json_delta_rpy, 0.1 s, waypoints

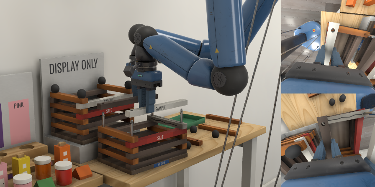R 461 91 1001, 0 0 -100, -100 10 0, 23. L 325 205 1002, 0 0 -100, 100 -10 0, 23. Base. Camera -595 1233 1323, 66 -72 -19, -74 -68 -1

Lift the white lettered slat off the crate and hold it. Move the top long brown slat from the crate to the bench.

{"right": {"position": {"x": -6.3, "y": -10.1, "z": 7.1}, "rotation": {"roll": 0.0, "pitch": 0.0, "yaw": -0.7}, "grip": 0.00}, "left": {"position": {"x": -5.5, "y": 10.8, "z": -0.4}, "rotation": {"roll": -0.1, "pitch": -0.1, "yaw": 0.0}, "grip": 0.00}, "base": {"forward": -0.5, "left": -0.6, "turn_left": 0.0}}
